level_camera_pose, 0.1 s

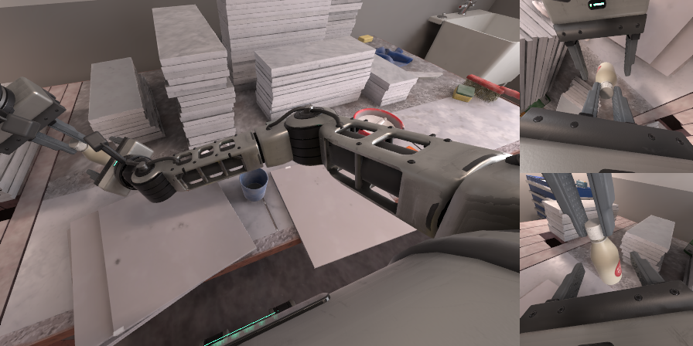R -360 338 316, -83 23 51, 41 -37 84, 78. L -378 278 299, 6 93 37, -68 31 -67, 21. Base. Head -21 52. Camera 1310, 0 78 62, 100 0 0
R410585329417523551541463584078 L405570325506593537432531433021 B500500500 E500500

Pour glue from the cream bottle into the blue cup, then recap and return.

R416583325417523551541463583078 L405570325506593537432531433000
